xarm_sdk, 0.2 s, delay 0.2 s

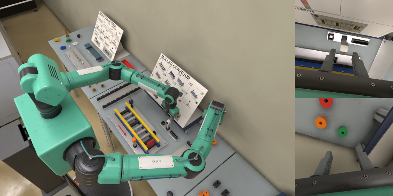R 788 -283 131, 17 9 -98, -49 87 0, 54. L 616 -101 144, 0 0 -100, -1 -100 0, 38. Base. Camera 79 -618 1217, 37 52 -77, 80 -60 -1
right.set_servo_cartesian([788.1, -283.2, 131.3, -179.8, 10.9, -150.4])
right.set_gripper_position(416)
left.set_servo_cartesian([615.8, -100.7, 144.1, -179.9, 0.1, -0.5])
left.set_gripper_position(295)
base.move(0.0, 0.0, 0.0)

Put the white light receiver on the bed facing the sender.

right.set_servo_cartesian([788.1, -283.0, 130.9, -179.8, 10.9, -150.4])
left.set_servo_cartesian([614.6, -101.0, 102.7, -179.9, 0.2, 0.5])
